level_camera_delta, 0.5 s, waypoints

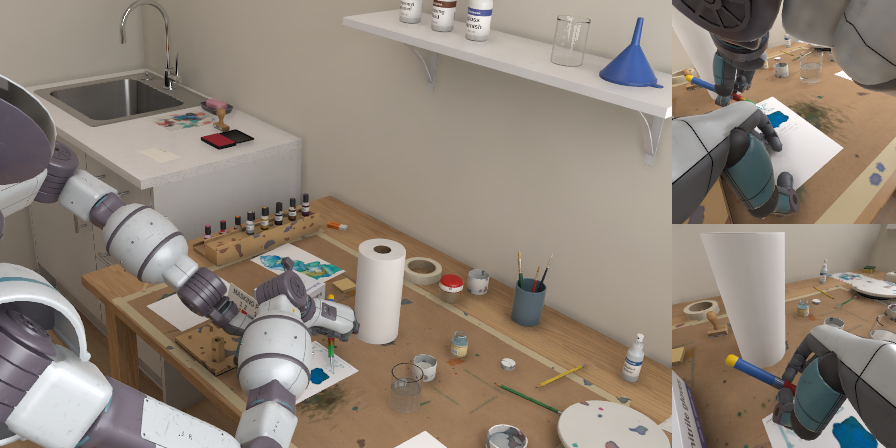R 41 1055 1542, -1 86 51, 100 4 -5, 0, tips 24 41 133, 27 71 135, 8 51 81. L -98 1095 1405, 16 91 -38, -93 0 -37, 22, tips 25 -28 133, 25 -87 135, 8 -54 91. Base. Camera 1854, 2 44 90, 100 -5 0

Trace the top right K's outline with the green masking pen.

R500499511500500500500t501506498i501495497m500500500 L499502500500500500499t499500500i500500501m500500499 B500500500
